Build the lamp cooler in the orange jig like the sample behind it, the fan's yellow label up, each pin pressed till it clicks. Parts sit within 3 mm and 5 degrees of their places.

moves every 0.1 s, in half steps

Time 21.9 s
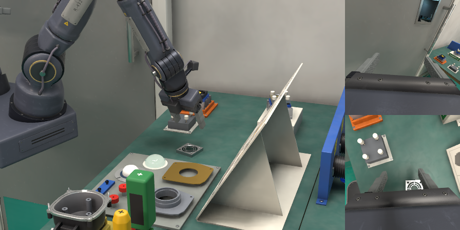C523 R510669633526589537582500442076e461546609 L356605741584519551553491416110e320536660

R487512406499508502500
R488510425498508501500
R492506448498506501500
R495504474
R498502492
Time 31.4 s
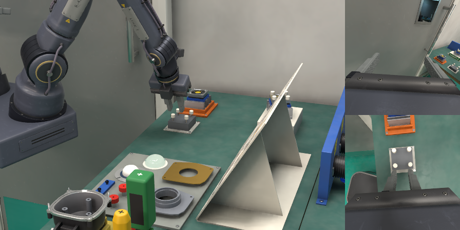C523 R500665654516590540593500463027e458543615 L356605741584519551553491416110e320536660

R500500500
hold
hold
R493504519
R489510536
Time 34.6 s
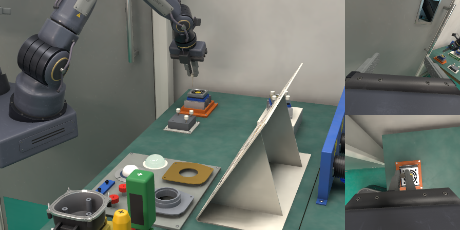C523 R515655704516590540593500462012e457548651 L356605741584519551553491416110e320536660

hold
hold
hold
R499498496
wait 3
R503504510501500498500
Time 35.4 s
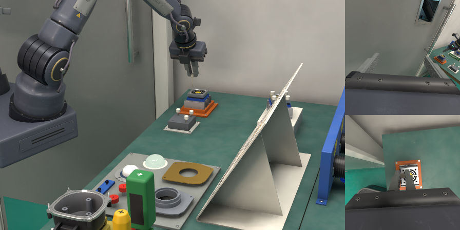C523 R515655704516590540593500462012e457548650 L356605741584519551553491416110e320536660

R507510519501500496500
R506516513
R501516504
R499516498
R498518499
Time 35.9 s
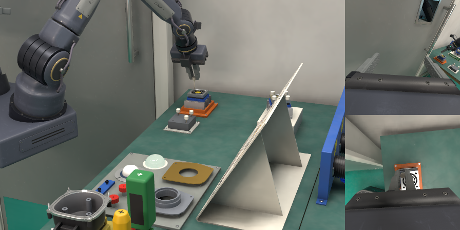C523 R516659706518590540593499462012e459551653 L356605741584519551553491416110e320536660

R498522501
R500526500
R500528500
R500532500
R500534500
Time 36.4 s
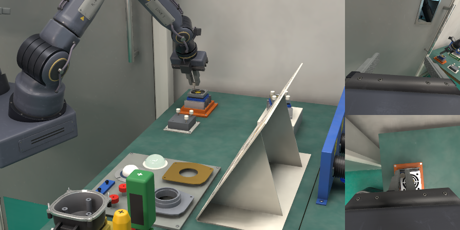C523 R516664707518589541593499462012e462553654 L355605741584519551553491416110e320536660

R500538500
R500526500
R499516498
R499506498
R497496497
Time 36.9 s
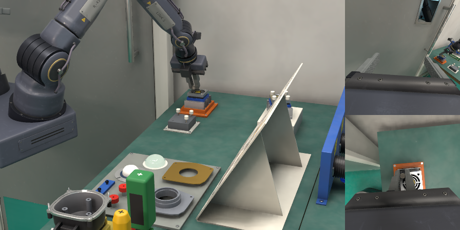C523 R516667707518589541593499462012e464555654 L356605741584519551553491416110e320536660

R497494497
hold
hold
R499498498500500500515
R499500498
hold
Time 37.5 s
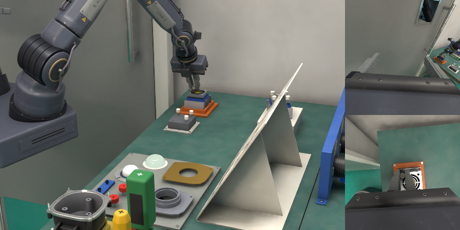C523 R516667707518590541593499462012e463555654 L356605741584519551553491416110e320536660

R498496499
R497478497
R495458489
R483462459e484466457
R469482425
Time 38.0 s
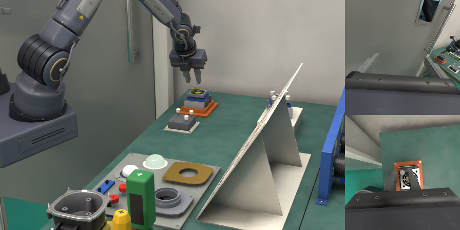C523 R515661703518590540593499462027e460550650 L356605741584519551553491416110e320536660

R463502404
R459516403499498502500
R459520403
R464520412
R471526431
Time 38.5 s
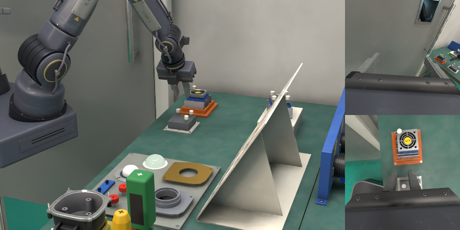C523 R505664678517590540593499463027e461545630 L356605741584519551553491416110e320536660

R482532457
R490536480
R496534495501500502473
R498524499
R500510500
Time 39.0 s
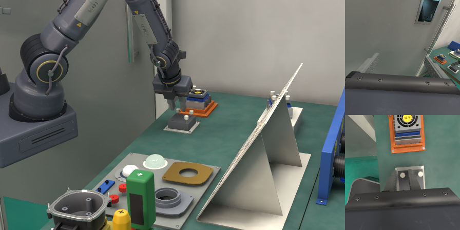C523 R502673672516590540593500463020e468550623 L356605741584519551553491416110e320536660

hold
hold
hold
hold
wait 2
R500480500
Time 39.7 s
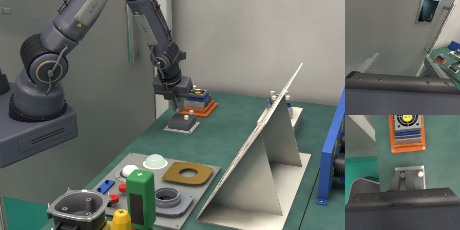C523 R502672672516590540593500463012e468550624 L356605741584519551553491416110e320536660

R501458502
R506436509
R514428519
R530442542
R548462562
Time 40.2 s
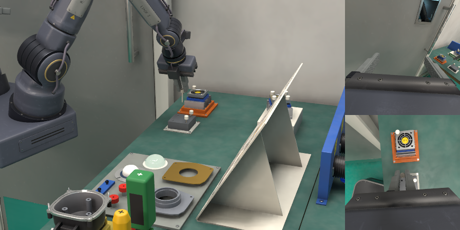C523 R507657679516590541593500463012e457542629 L356605741584519551553491416110e320536660

R557474572
R557478572
R552480571499500498500
R549482567
R535498546
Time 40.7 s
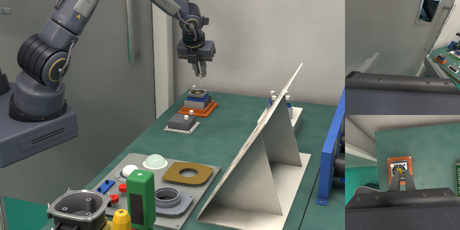C523 R522652698516590540593500463012e460548645 L356605741584519551553491416110e320536660

R522512527
R509512512
hold
hold
hold
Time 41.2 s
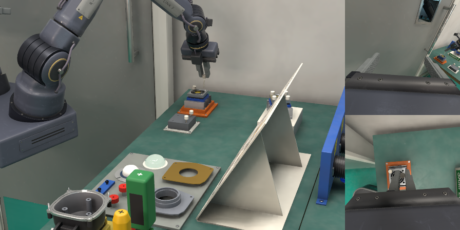C523 R524654700516590540593500463012e462551649 L356605741584519551553491416110e320536660

R502504508501500498500
R504510515503500497500
R503514512
R501514504
R499516498
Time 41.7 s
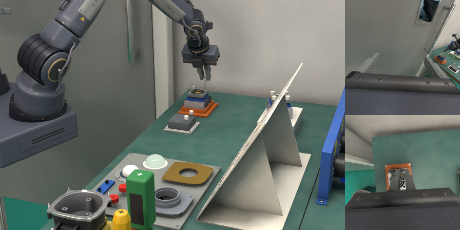C523 R525658702517589541593499463012e464553650 L356605741584519551553491416110e320536660

R499518498
R498524499
R498528499
R498528499
R498530499
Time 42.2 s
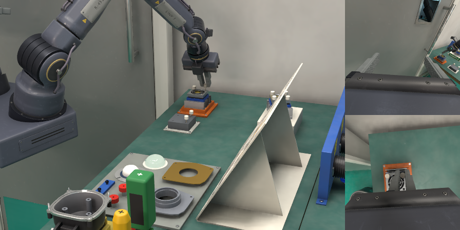C523 R525664703518589542593499463012e467556651 L356605741584519551553491416110e320536660

R498532501
R501530502
hold
hold
R498506499
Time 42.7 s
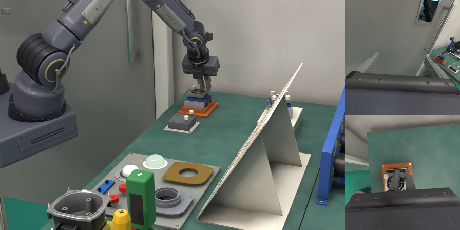C523 R525666703518589542593499463012e469558651 L355605741584519551553491416110e320536660

R497496497
R497494497
hold
hold
R498496499499500498515
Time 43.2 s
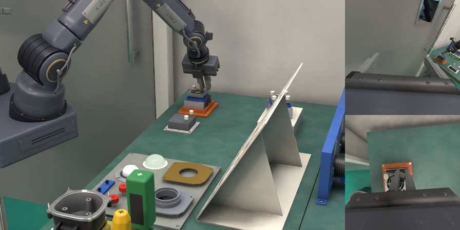C523 R525666703518589541593499463012e468557651 L356605741584519551553491416110e320536660

R498498499
R499498498500500500500
R499494498
R497476497
R493460489
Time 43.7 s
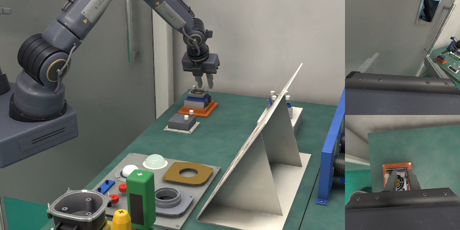C523 R525663702518589541593499463027e467556651 L356605741584519551553491416110e320536660

R483464459
R472484427499500502500
R466504408
R464516400
R463522402
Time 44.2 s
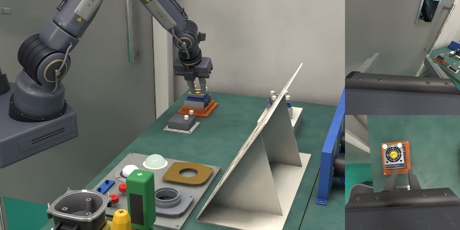C523 R517662681517590541593499463027e464549637 L356605741584519551553491416110e320536660

R465522410499500502500
R473526433
R483532459
R490536480
R498534492500500500473
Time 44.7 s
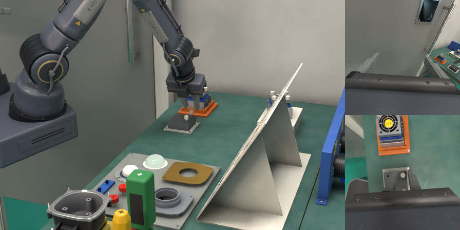C523 R512671668516590540593500463027e467550626 L356605741584519551553491416110e320536660

R498522499
R498508501
R498502501
hold
hold
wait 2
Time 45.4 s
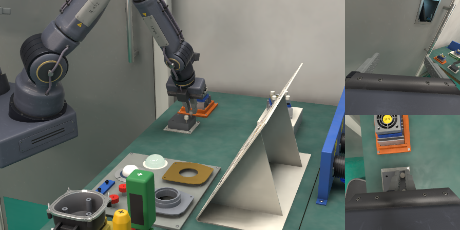C523 R512673668516590540593500463012e469552625 L356605741584519551553491416110e320536660

R500480500
R499458502
R497436513
R498428530
R497444559
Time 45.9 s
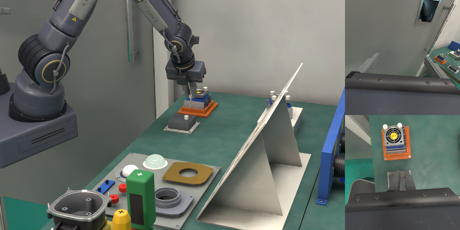C523 R512659673516590540593500463012e461545628 L356605741584519551553491416110e320536660

R498468583
R496480592
R497482588e491504550
R498486567e494506537
R497492542e496504524
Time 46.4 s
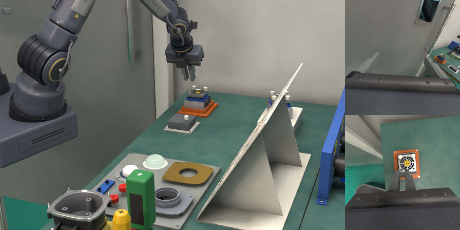C523 R512655694516590540593500463012e457545641 L356605741584519551553491416110e320536660

R497494519
hold
R500498500
hold
R499500498
R501508502501500498500
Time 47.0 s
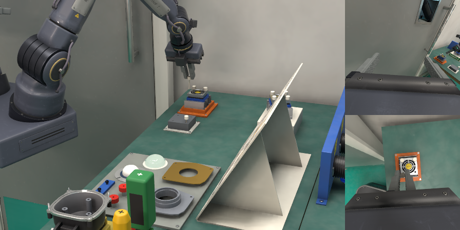C523 R512654696516590540593500463012e457545642 L356605741584519551553491416110e320536660

R501516504501500496500
R501518502
R499516502
R498516501
R499520498
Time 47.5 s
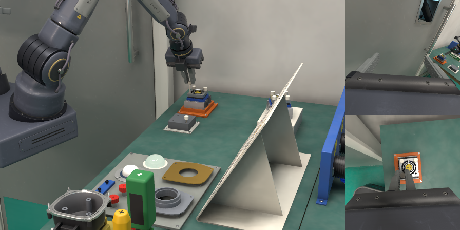C523 R512659697518590541593498463012e460547644 L356605741584519551553491416110e320536660

R498524499
R498526501
R498528501
R498528501
R500532500
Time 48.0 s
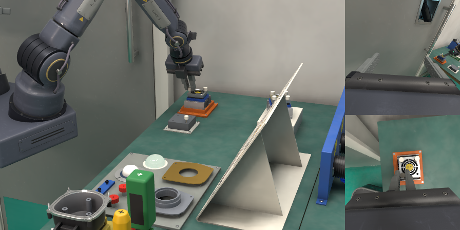C523 R512665697518589541593498463012e464550644 L356605741584519551553491416110e320536660

R500528500
R500518500
R500516500
R499506498
R497498497
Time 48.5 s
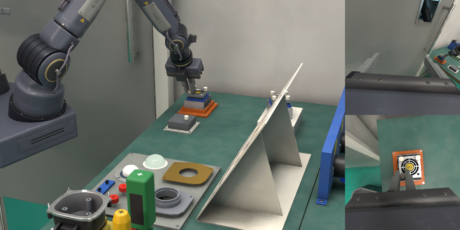C523 R512666697518589541593498463012e465551644 L356605741584519551553491416110e320536660

R497496497
hold
hold
R499498498500500500515
hold
R499500498
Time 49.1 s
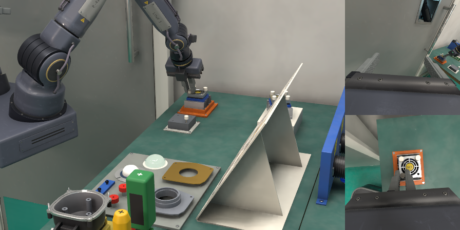C523 R512666697518589541593498463014e465551644 L356605741584519551553491416110e320536660

R499496498
R497476497
R497456488
R494464454
R492484417
